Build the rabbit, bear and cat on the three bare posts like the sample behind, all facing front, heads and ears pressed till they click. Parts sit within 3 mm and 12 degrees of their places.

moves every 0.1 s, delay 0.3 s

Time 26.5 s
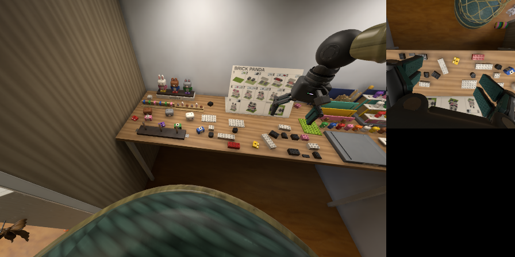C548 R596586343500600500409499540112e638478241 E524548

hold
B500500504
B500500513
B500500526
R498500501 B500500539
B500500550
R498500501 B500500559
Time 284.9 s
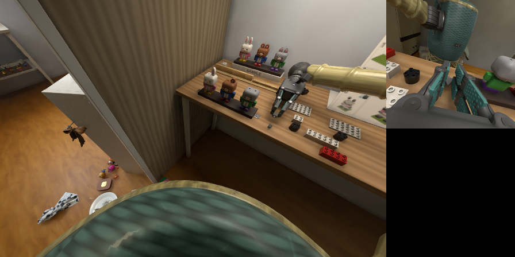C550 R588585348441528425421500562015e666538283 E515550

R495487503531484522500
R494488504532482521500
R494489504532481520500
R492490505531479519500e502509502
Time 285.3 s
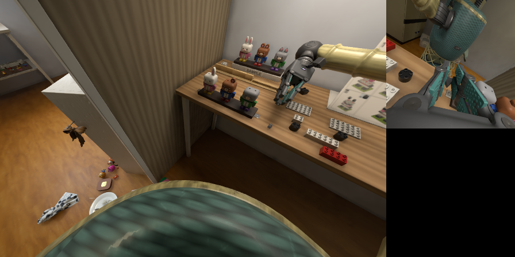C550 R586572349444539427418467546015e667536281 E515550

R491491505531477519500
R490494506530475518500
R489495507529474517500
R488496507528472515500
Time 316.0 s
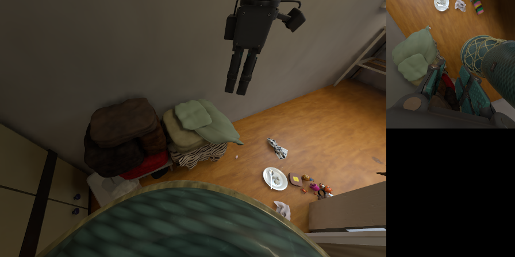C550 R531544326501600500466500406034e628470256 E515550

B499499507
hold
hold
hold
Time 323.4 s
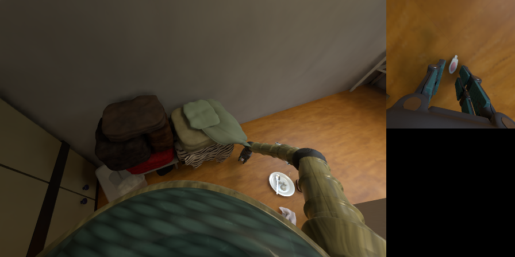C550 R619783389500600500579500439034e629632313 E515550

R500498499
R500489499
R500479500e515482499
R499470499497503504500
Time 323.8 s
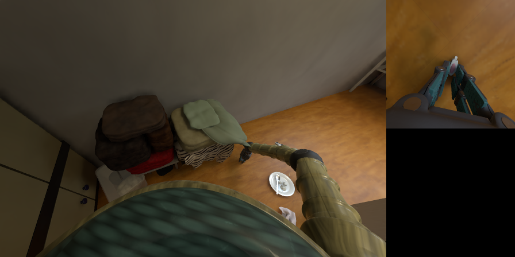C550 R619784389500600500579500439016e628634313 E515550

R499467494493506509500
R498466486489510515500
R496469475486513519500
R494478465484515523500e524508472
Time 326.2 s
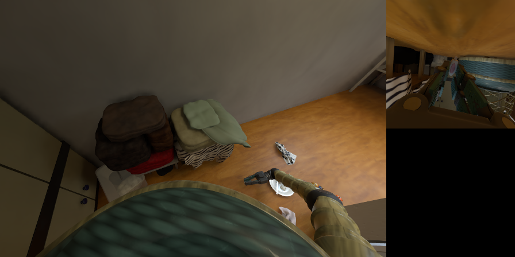C550 R611767334405525482514484402016e642656276 E515550

R503457556498501492500e508471523
R503457558497502489500e510467522
R503456557496503487500e511462523
R503453555496503485500e511458523
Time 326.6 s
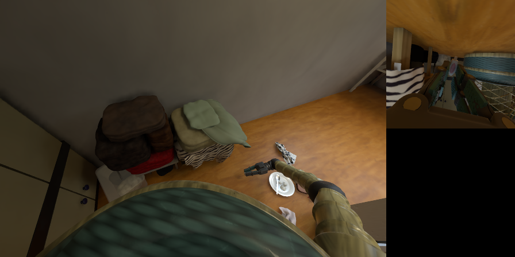C550 R611757348406527482513482403016e644648284 E515550

R503450552496504485500
R502446548496504485500
R501443543497504485500
R501438538497504485500
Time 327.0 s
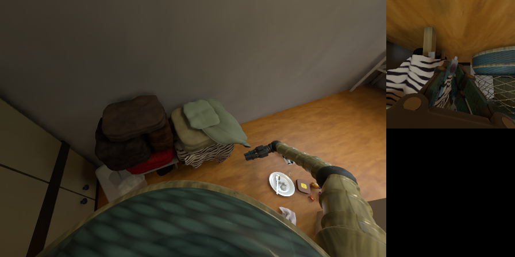C550 R613735376412545483506474404016e648632294 E515550

R501436533497505485500e512446510
R501434526497505485500e513445504
R500431520497505486500e512443502
R499429514497506486500e511439499
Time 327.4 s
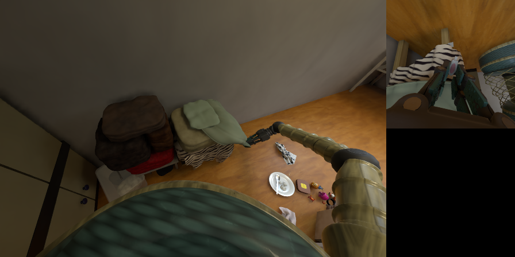C550 R613710395423562485493469405016e653610302 E515550

R499429509498506485500e510440496
R498428503498505485500e508440492
R498428500498506486500e505441492
R498427498498506486500e503442488
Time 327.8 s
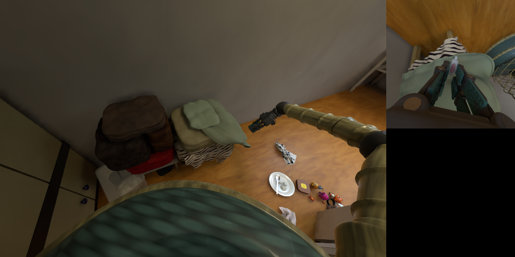C550 R613681405437577489478469408016e658585303 E515550

R496427496498506486500e499444489
R493428493499506486500e496444490
R490429491499507486500e493444489
R487430487499507486500e491445487
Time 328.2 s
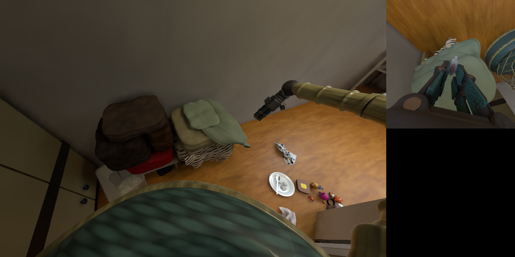C550 R613650406455589492463474411016e661559298 E515550

R482432483500507486500e489447486
R478434479500507486500e487448484
R474438475500507486500e485450484
R469442471500506488500e484452483
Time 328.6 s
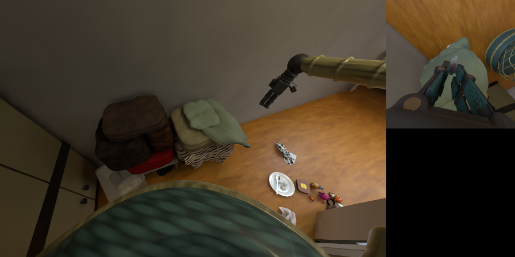C550 R609619401474596496449482416016e659535292 E515550

R465446467500505490500e484456482
R461450463500503493500e486462481
R458455461500502496500e488468480
R456460458e489472481
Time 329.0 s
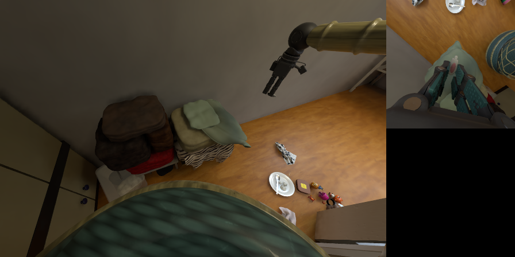C550 R600595392491600499439494421016e654513284 E515550

R454465456e489475482
R451468455e488476484
R450470454e487477486
R450471454e485477486
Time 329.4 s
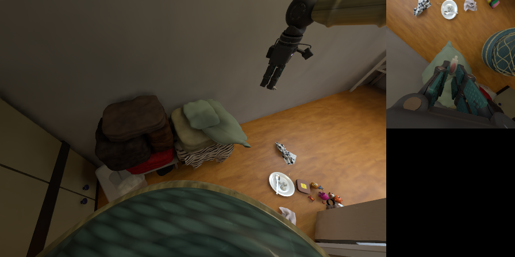C550 R583574376501600502435502424016e648498275 E515550

R451472454e483477487
R450472453e481477487
R450471454e480477488
R453473457e479478489
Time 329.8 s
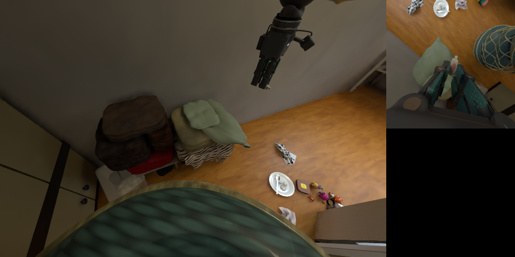C550 R560559354501600501435502424016e643487267 E515550

R459477462e480480490
R470483472e485487493
R480489483e490492497
R490495493e496497501
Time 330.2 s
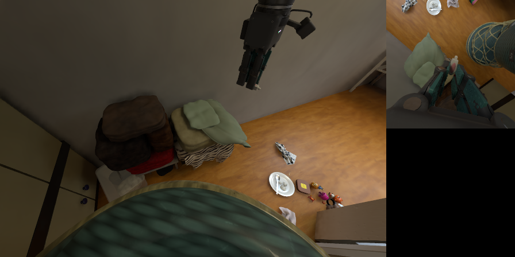C550 R540547334501600501435502424016e634476260 E515550

Re499500502
hold
hold
hold
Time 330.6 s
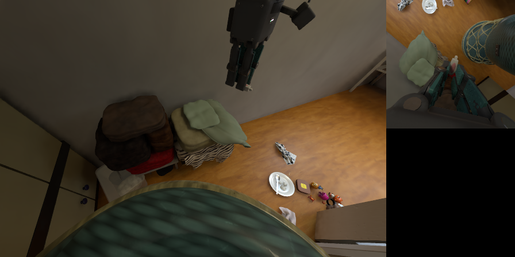C550 R531542326500600500435501424016e630472258 E515550

B500500497
B501500493
B502500487
B503500481
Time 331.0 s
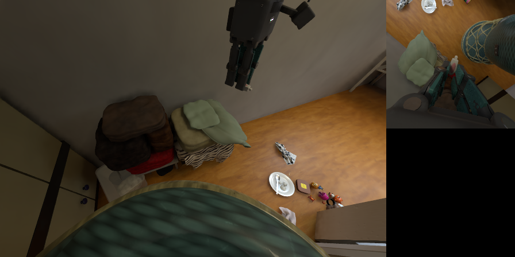C550 R531541326500600500435500424016e630472258 E515550

B504500476
B505500471
R501500500 B506500466
B507500461
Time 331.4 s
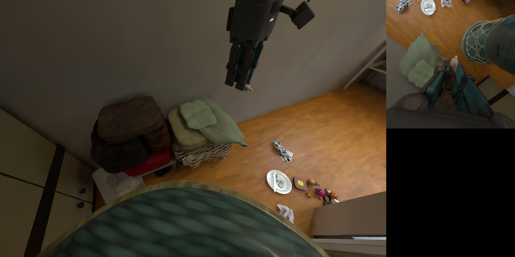C550 R531541326500600500435500424016e630472257 E515550

B507500457
B508500452
B509500447
B509500443
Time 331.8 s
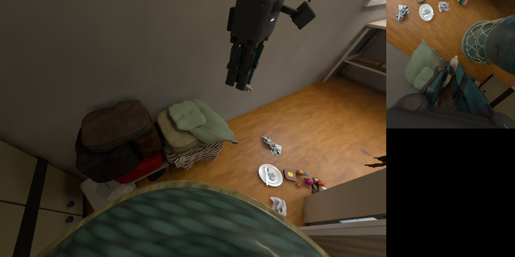C550 R531541326500600500435500424016e630472258 E515550

B510499439
R500499499500501499500 B511499436
B511499432
R500500500500500500500 B511499429
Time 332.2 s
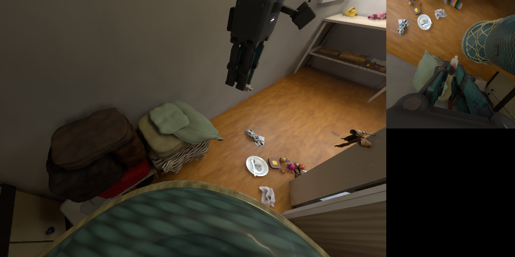C550 R531542326500600500435500424016e630472258 E515550

B512499426
B513499424
B513499421
B514499419
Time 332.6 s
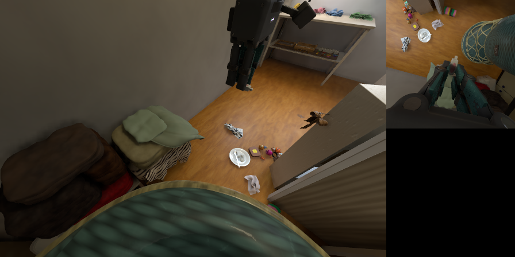C550 R531541326500600500435500424016e630472258 E515550

B514499417
B514499416
B514499415
B514499414
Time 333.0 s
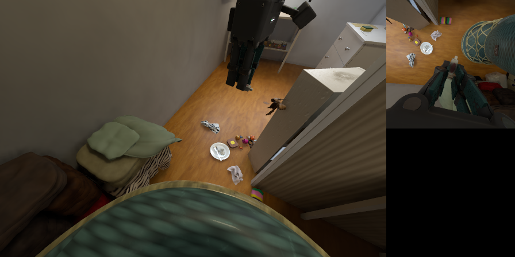C550 R531541326500600500435500424016e630472258 E515550

B514499413
B514499413
B514499414
B514499414
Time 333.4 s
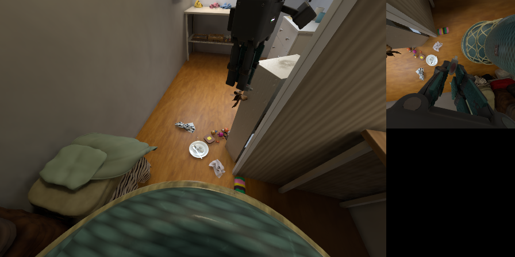C550 R531541326500600500435500424016e632472254 E515550

B514499415
B514499416
B514499418
B513499421
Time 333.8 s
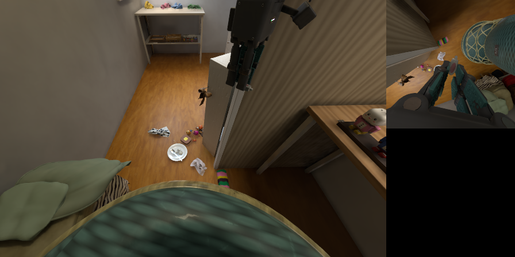C550 R531541326500600500435500424016e632472254 E515550

B513499423
B513499425
B512499428
B511499431
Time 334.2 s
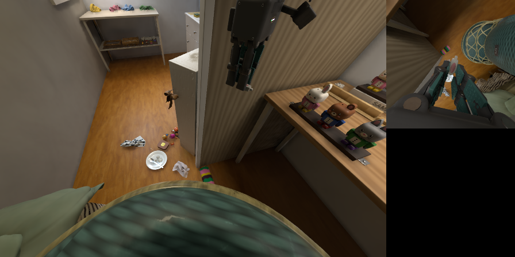C550 R531541326500600500435500424016e631472254 E515550

B511499435
B510499438
R499500500 B509499443
B509499446
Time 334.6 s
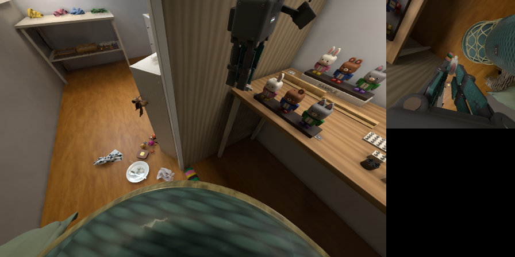C550 R531541326500600500435500424016e630472258 E515550

B508499451
B507499455
B507499460
B506499465
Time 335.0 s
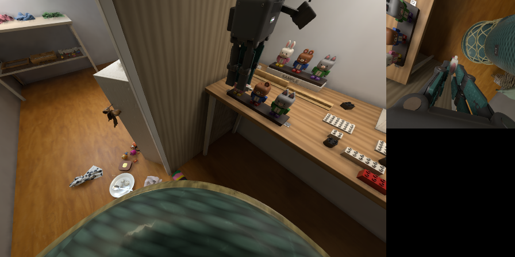C550 R531541326500600500435500424016e631472256 E515550

R499500501 B505499470
B504499475
B503499480
B502499486
